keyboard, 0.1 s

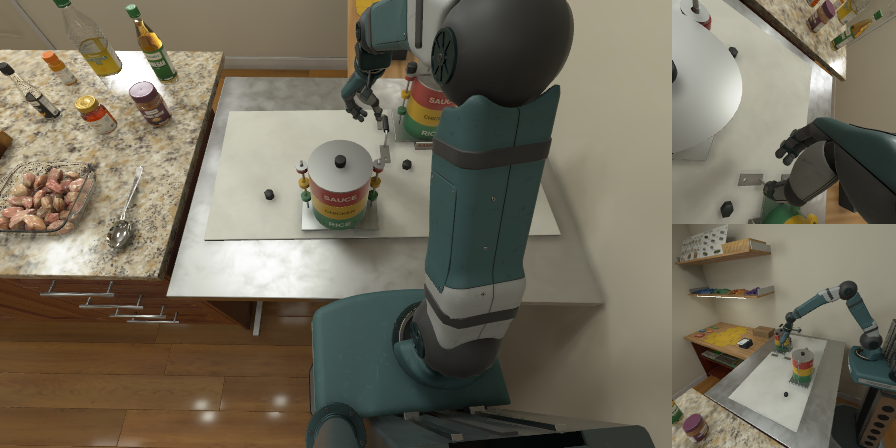R 83 556 595, 48 88 -4, -72 42 55, 34, tips 15 22 125, 24 71 125, 6 71 125. Base. Head -4 62. Camera 764, 0 88 47, 100 0 0

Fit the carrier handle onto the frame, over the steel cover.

> d10 f12 w18 k3 q4 l2
